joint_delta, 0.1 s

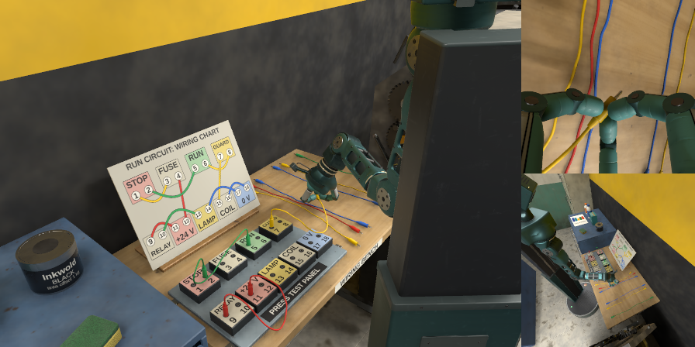R joints -18 4 96 31 -85 65, 465 168 45, 50 4 -86, 51 -82 25, 8, tips 0 -14 136, 8 5 133, -12 7 136. Torso joints 775. Base. Camera -655 310 757, 87 3 -48, 1 -100 -4

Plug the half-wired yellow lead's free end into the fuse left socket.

R470491558495450542492t500503499i500500500m505497497 B500500500
